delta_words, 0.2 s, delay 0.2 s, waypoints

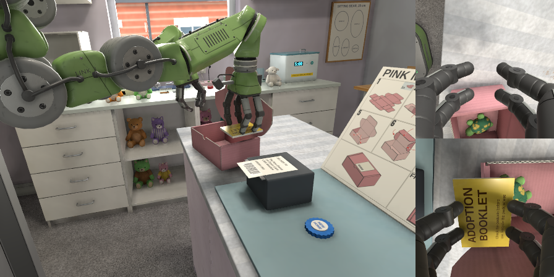R 84 223 698, -5 100 8, -44 -10 89, 50, tips 19 -32 147, 18 34 147, -18 34 147, -18 -35 147. L -66 233 988, 22 98 0, 88 -20 43, 26, tips 19 21 147, 18 -21 147, -18 -21 147, -18 21 147. Base. Camera 1208, -2 35 94, 100 5 0

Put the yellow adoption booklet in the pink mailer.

R left 45 down 11 away 96 tipaway 1 ccw 2 close 14t500513497i500480496m500480496r500519496 L near 1 tipaway 0t500500500i500500500m500500501r500500500 B500500500
